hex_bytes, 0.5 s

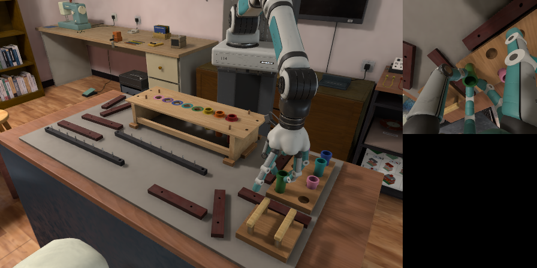R 217 483 623, 0 100 0, 82 0 -57, 26, tips 0 -20 145, 98 -32 141, 12 18 146, -12 17 145, -96 -31 142. Base. Camera 571, 0 50 87, 100 0 0

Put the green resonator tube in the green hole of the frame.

8077DF650800800800EE78008008007DB80681180080080080E801800814809811800800800
